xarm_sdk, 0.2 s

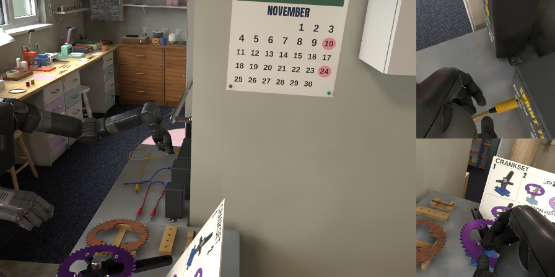R 425 -347 1022, 34 38 -86, 94 -13 31, 7, tips 17 31 106, 18 62 108, 6 44 74, -10 40 66, -22 39 60. L 615 438 871, 39 -29 -87, 5 -94 33, 7, tips 17 -31 107, 18 -63 108, 6 -44 72, -10 -41 63, -22 -40 58. Base. Camera 873 -1157 1578, -6 93 -36, 100 8 4
right.set_servo_cartesian([424.6, -347.2, 1022.0, 160.1, -23.9, 90.4])
right.set_gripper_position(60)
right.move_thumb(17.5, 31.2, 106.3)
right.move_index(18.2, 62.4, 108.1)
right.move_middle(6.4, 43.7, 74.2)
right.move_ring(-9.6, 40.1, 65.8)
right.move_little(-21.6, 39.1, 59.5)
left.set_servo_cartesian([615.1, 437.7, 871.5, 159.1, -20.5, 10.7])
left.set_gripper_position(66)
left.move_thumb(16.6, -31.2, 106.6)
left.move_index(17.7, -63.2, 107.7)
left.move_middle(6.5, -44.1, 72.0)
left.move_ring(-10.1, -40.9, 62.9)
left.move_little(-21.9, -39.8, 57.5)
base.move(0.0, 0.0, 0.0)

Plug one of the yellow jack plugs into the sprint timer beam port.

right.set_servo_cartesian([424.4, -347.2, 1022.1, 160.0, -23.9, 90.4])
right.set_gripper_position(61)
right.move_thumb(17.0, 31.3, 106.3)
right.move_index(18.2, 62.2, 108.1)
right.move_middle(6.3, 43.7, 74.4)
right.move_ring(-9.7, 40.1, 65.4)
right.move_little(-21.4, 39.1, 59.6)
left.set_servo_cartesian([617.2, 436.6, 871.6, 159.1, -20.5, 10.7])
left.move_thumb(17.4, -31.2, 106.5)
left.move_index(17.7, -62.4, 107.6)
left.move_middle(6.5, -44.0, 74.2)
left.move_ring(-10.1, -40.9, 64.8)
left.move_little(-21.6, -39.6, 58.2)
